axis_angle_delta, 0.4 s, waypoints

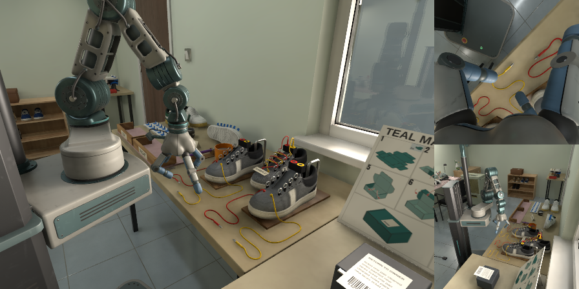R 291 -69 69, -1 1 -100, 93 -37 -1, 54, tips 0 -34 133, 124 0 138, 0 39 144, -124 0 138. Base. Camera -229 -583 456, 77 54 -35, 58 -82 0

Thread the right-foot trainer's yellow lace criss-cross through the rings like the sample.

position: -0.1 -0.3 -1.6; rotation: -0.44 -0.38 -0.81 1.2; gripper: 2.2; thumb: 0.0 1.9 -0.6; index: 0.0 0.0 0.0; middle: 0.0 -1.6 -1.6; ring: 0.0 0.0 0.0
base: 0.0 0.0 0.0
